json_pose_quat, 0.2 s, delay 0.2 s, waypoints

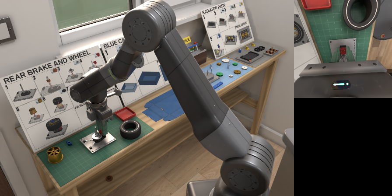R 417 411 41, 0 -1 -100, -81 -59 0, 19. Camera -390 294 741, 82 -6 -57, -9 -100 -3
{"arm": {"position": [0.417, 0.411, 0.041], "rotation": [0.002, 0.890, -0.455, 0.002], "gripper": 0.019}}

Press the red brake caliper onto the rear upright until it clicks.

{"arm": {"position": [0.417, 0.411, 0.034], "gripper": 0.000}}
